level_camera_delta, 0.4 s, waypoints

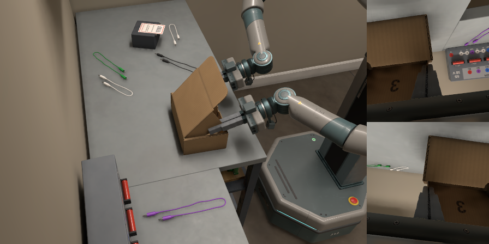R 57 877 965, -93 32 -19, 19 -2 -98, 2. L 101 879 758, -92 32 -21, 22 1 -98, 2. Base. Camera 983, 0 74 67, 100 -1 0

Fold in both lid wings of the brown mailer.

R499500501500501501498 L500500500501500500498 B500499500
